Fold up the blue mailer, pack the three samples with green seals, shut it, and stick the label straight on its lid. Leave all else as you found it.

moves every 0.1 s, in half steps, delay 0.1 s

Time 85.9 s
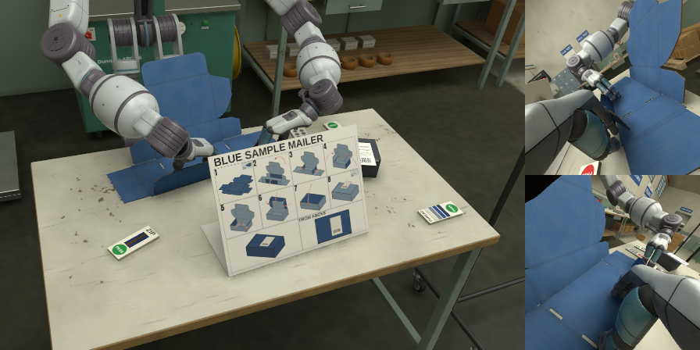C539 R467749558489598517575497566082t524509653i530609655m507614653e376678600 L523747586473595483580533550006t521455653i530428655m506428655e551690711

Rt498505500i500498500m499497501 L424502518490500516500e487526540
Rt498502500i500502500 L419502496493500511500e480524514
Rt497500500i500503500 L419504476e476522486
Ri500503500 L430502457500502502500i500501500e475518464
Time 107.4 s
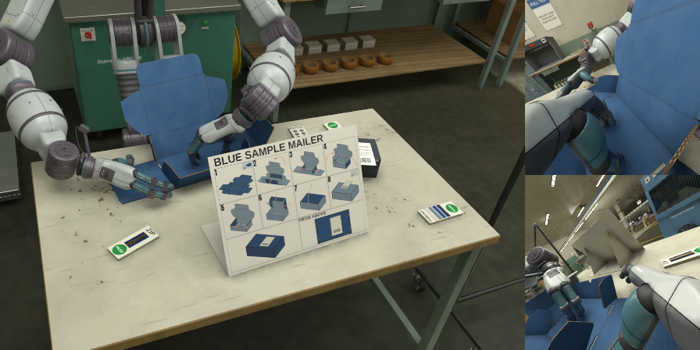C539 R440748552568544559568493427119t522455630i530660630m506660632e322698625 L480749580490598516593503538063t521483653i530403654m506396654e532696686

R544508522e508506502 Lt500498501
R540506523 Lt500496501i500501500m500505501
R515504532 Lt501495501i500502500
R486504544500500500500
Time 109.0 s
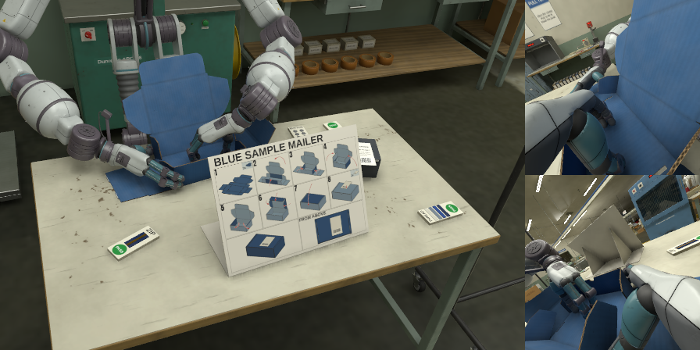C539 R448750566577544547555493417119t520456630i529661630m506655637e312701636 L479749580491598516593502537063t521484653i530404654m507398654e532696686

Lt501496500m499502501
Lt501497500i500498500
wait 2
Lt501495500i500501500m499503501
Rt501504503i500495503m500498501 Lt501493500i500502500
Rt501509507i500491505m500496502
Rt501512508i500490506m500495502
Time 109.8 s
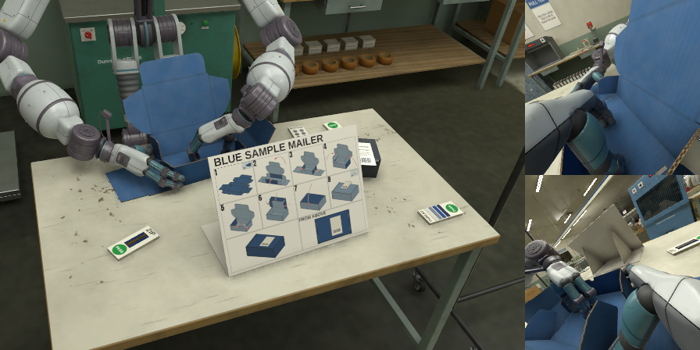C539 R448750566576544547555494417119t520456631i530660630m506655636e312701636 L479749580491598516593503537064t521485653i530403654m507398654e532696686

Rt501508506i500494504m500497501 Lt501495500
Lt501496500i500499500
Ri501497502 Li500498500
Rt502507505i501495504m500497502 Lt500497501m499502501
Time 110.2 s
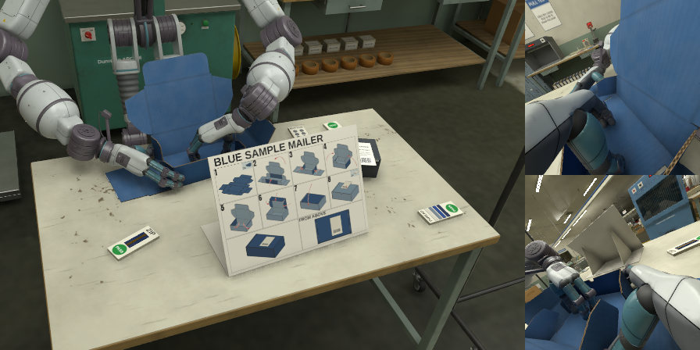C539 R448749566576544547555494417119t519459633i529656632m505653637e312701635 L479749580490598516593503537064t521485652i530403654m507398654e532696686

hold
R505506497500506500500 Lt501495501i500501500m499503501
R497502487500508500500e490494500 Lt501493500i500502500
R498502483t502508505i500494504m500496502
R502502484t502504503i500498503m500497502
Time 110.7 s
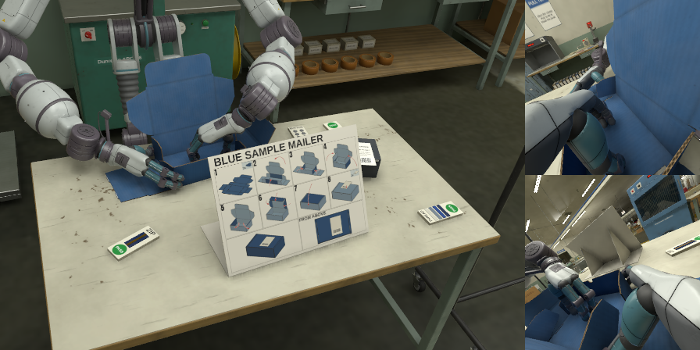C539 R448749565577544546554494416119t520462635i530654635m506652639e311700635 L479749580491598516593503537063t521484653i530403654m507397654e532696686

Rt501501500i500501500m500499501 Lt501496500
Rt501501500i500501500m500500501 Lt501497500i500499500
Rt500501501i500499501m500499501 Li500498500
Lt500498501m499503501
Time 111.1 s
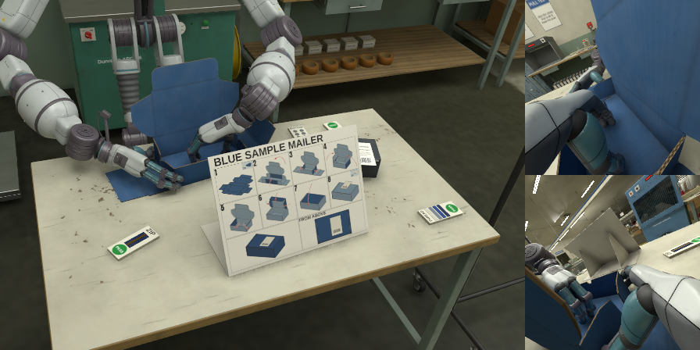C539 R448749564578544545552493415119t520464636i530653636m506649641e311700635 L480749580490598516593503537063t521484653i530404654m507397654e532696686

hold
Lt501496501
Lt501495500i500501500m499504500
Rt501502502 Lt501494500i500502500
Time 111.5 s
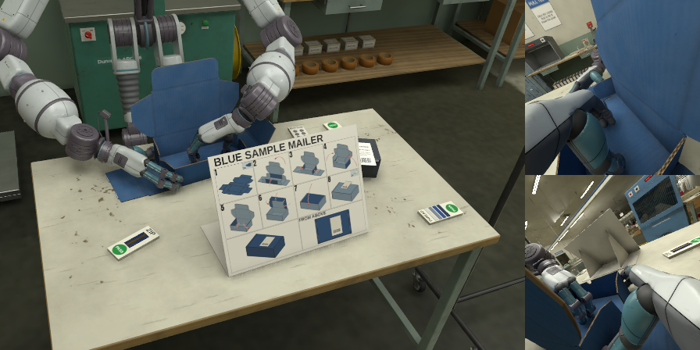C539 R448749563578544544552493415119t520464637i530653637m506649641e311700635 L479749580491598516593503537064t521484653i530402654m507397654e532696686

hold
hold
Rt500502501m500499501
Lt501496500i500499500m499504501
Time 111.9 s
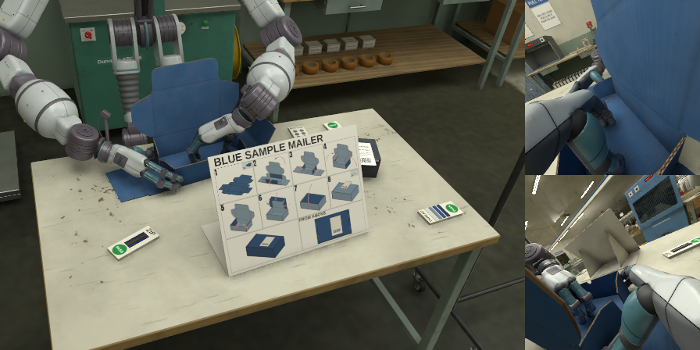C539 R448749563578544544552493415119t520465638i530653637m506649641e311700635 L480749580491598516593502537063t521484653i530404655m507397653e532696686

hold
Lt501497500m499503501
Li500499500
R503500497
R503490497
R505482497t500501501m500499501 Lt501495501m499504501
R505476497i501499501 Li500501500
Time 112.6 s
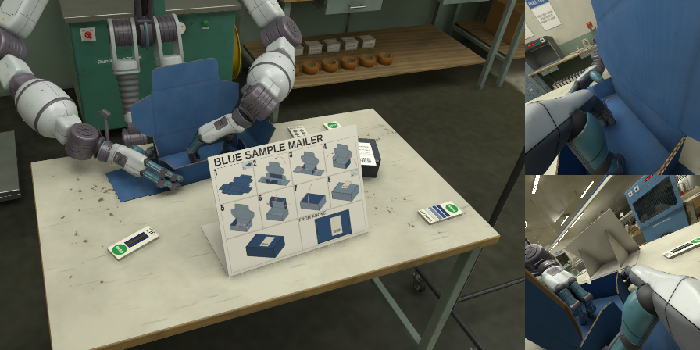C539 R447748563578544544552493415119t519465637i529653637m506648642e311699635 L480749580491598516593503537064t521484653i530403654m507397653e532696686

R504484499t502501501m500498501 Lt501494500
Ri501498501
R504502499t503502502
Lt501495500
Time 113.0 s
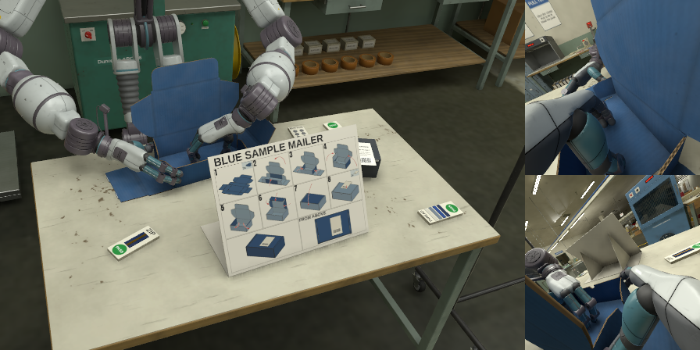C539 R447744563578544544552493415119t518464637i530653637m505648643e309697634 L480749580491598516593503537063t521484653i530403654m507397654e532696686

Lt500496501i500499500m499503501
hold
Lt500497501
Lt501496500
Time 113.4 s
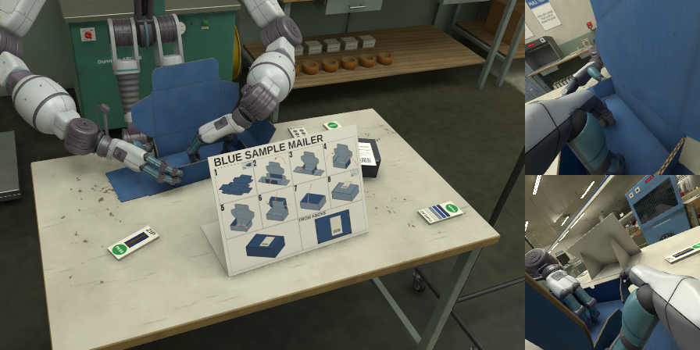C539 R448744563578544544552493415119t518465638i530652637m505648643e309697634 L480749580491598516593503537063t521484653i530403654m507397654e532696686

Li500501500
Lt501495500m499504501
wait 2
Rt504501501i500499501 Lm499503501
Lt500496500i500499500
hold
R504508499 Lt500497500
R508512502
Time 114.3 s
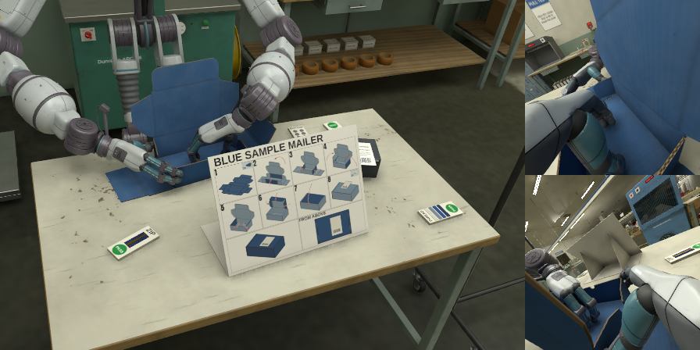C539 R448744563578544544552493415119t519465638i529652638m505648643e309697634 L480749580491598516593503537064t521484653i530403654m507397654e532696686

R509518504 Lt501496501
R511520507 Lt501495501i500501500
R513522507t500501501
R513522507t499501500i500499500m500499500 Lt501494500m499503501
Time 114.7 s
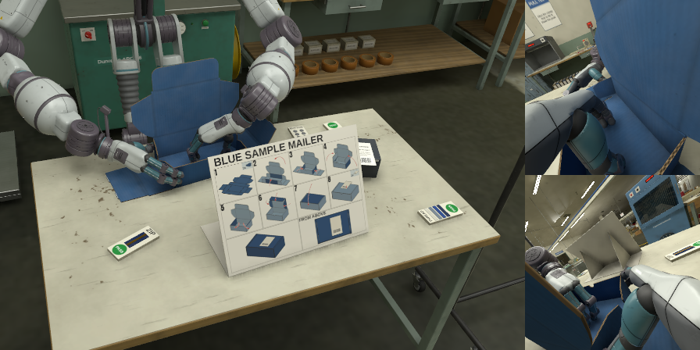C539 R448746564578544544552493415119t521463638i529652637m506648643e310698634 L479749580491598516593503537063t521484653i530403654m507398654e532696686

R513524507t499501500i500500499m500501500
R512524509t499501499i500501499m500501499 Lt501495500
R515520507t500502501i500500501 Lt501496500i500499500
R513516505t500503500i500500501
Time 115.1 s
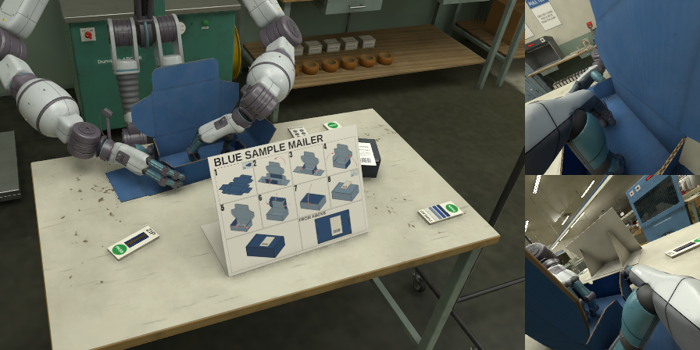C539 R449748565578544545553493415119t520460635i530655635m506650642e311700635 L479749580491598516593503537063t521484653i530403654m507398654e532696686

Rt501500499i500502498m500503497 Lt501497500
Rt501497496i500504494m500510490 Lt501496500
Rt502497496i500504493m500511488 Lt501495500
Ri500504495m500508493 Li500501500
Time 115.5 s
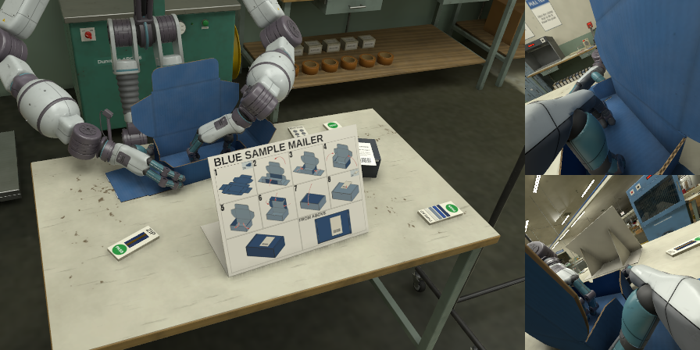C539 R449749566577544545553494416119t519456630i530659631m506656635e312700635 L479749580491598516593503537064t521485653i530403654m507398654e532696686

Rm500503498 Lt501494501
Rt504500499m500500501
Ri500500501
Ri500499501
Rt503500500i500498502m500497503 Lt501496500i500499500
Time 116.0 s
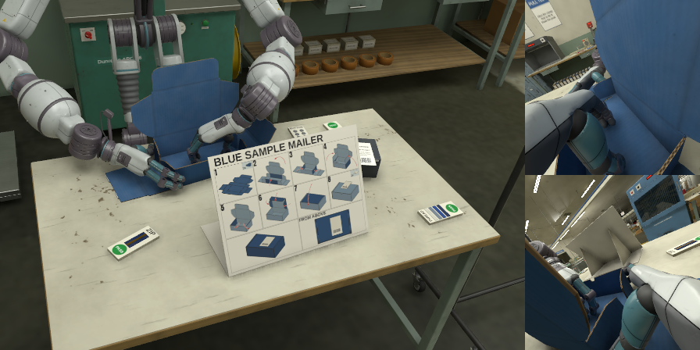C539 R449749566578544545553494415119t519455629i530662628m506660631e312701635 L480749580491598516593503537063t521484653i530403654m507397654e532696686

Rt502500500i500498502m500495505
Rm500495505 Lt501497500
Rm500495505
Rm500495505 Lt501496500
Rm500495505 Lt501495500
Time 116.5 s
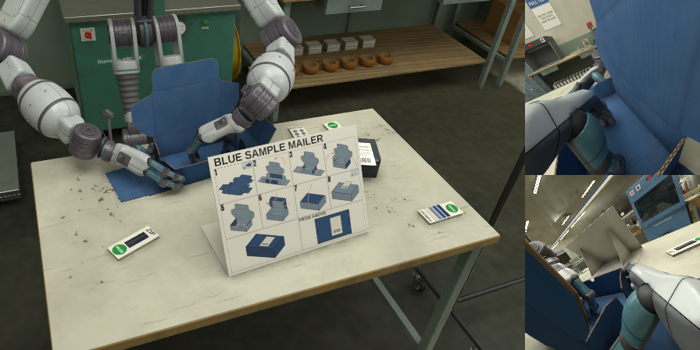C539 R449749566578544545553493415119t520455629i529662629m506655637e312701636 L479749580491598516593503537064t521484653i530403654m507398654e532696686

Rm500494505 Li500501500
Rt502503502i500497503m500499500
Rt502504504i500495504m500499499
Ri500496503
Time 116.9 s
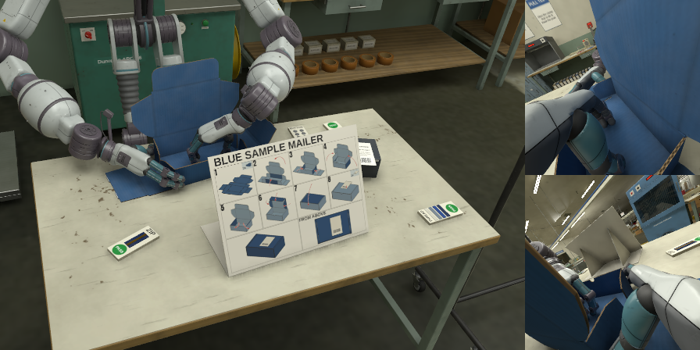C539 R449749565578544545553493415119t520455629i529661629m506651641e312701636 L479749580490598516593503537063t521484653i530403654m507398654e532696686

Li500499500
Rt502504503 Lt501496501
hold
hold
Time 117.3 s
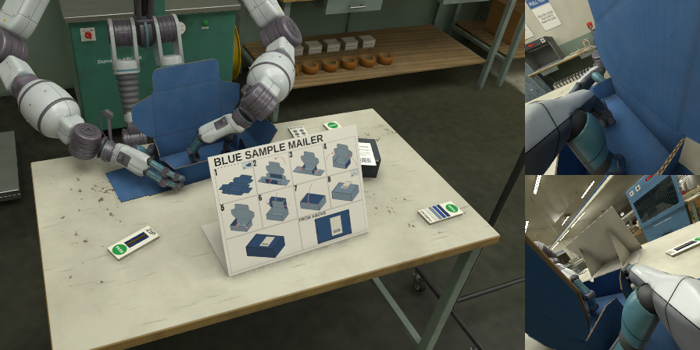C539 R449749565578544545553493415119t519455630i529660630m506651640e312701636 L479749580491598516593503537064t521484653i530403654m507398654e532696686

R500506498502504500500 Lt501495500
R493504494502506500500 Li500501500
R495504493
R500504490t501503502m500497501
